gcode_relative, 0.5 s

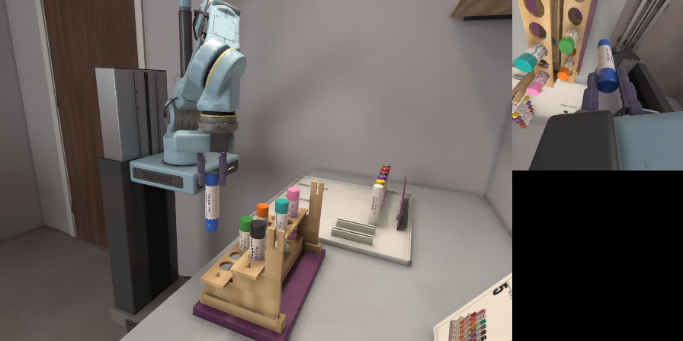R 479 -431 204, 1 0 -100, -84 -54 0, 25. Base. Camera 768 -894 382, -40 87 -28, 90 43 4

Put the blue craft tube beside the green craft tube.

G91 G1 X61.6 Y-17.4 Z-15.8 A-0.1 B0.2 C6.9 S0.0
